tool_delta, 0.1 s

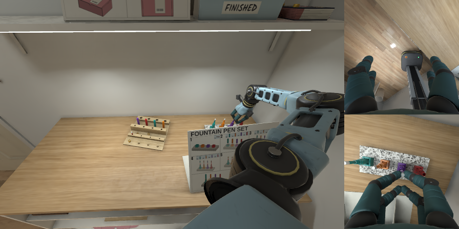R 390 549 576, -4 98 17, 97 0 23, 1, tips 18 -6 130, 19 11 131, -19 5 130, -19 -6 130. L -477 295 80, 0 100 0, 70 0 72, 112, tips 19 66 131, 19 -66 131, -19 -66 131, -19 66 131. Base. Head -46 41. Camera 681, 0 66 75, 100 0 0

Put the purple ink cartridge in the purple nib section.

R501499500498499500499t500512494i500479489m500482489r500518490 L500500500500500500500 B500500500 E500500
